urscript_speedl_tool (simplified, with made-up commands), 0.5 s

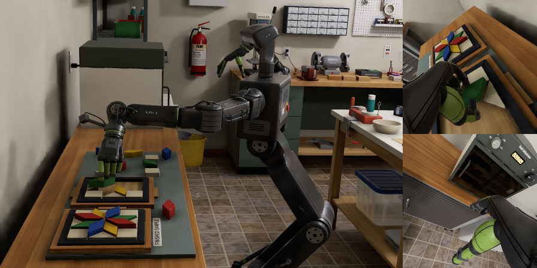R 161 354 2501, 1 100 0, -100 1 5, 96, tips 15 -12 123, 21 106 124, 4 106 125, -13 107 122, -28 104 102. L -285 554 1493, -12 99 -3, -8 2 100, 18, tips 17 -24 107, 17 -69 108, 6 -44 67, -10 -41 59, -22 -41 54. Base. Camera 615, 1 25 97, 100 -4 0

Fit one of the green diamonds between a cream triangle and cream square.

right: speedl(in_tool([-0.001, 0.001, 0.000, 0.00, 0.00, 0.00]), a=5)
right: rq_move(0)
right: set_thumb([0.000, 0.000, 0.000])
right: set_index([0.000, 0.000, 0.000])
right: set_middle([0.000, 0.000, 0.000])
right: set_ring([0.000, 0.000, 0.000])
right: set_little([0.000, 0.000, 0.000])
left: speedl(in_tool([-0.003, 0.001, 0.027, 0.00, 0.00, 0.00]), a=5)
left: rq_move(249)
left: set_thumb([0.000, 0.000, 0.000])
left: set_index([0.000, 0.000, 0.000])
left: set_middle([0.000, 0.000, 0.000])
left: set_ring([0.000, 0.000, 0.000])
left: set_little([0.000, 0.000, 0.000])
set_base([0.000, 0.000, 0.000])
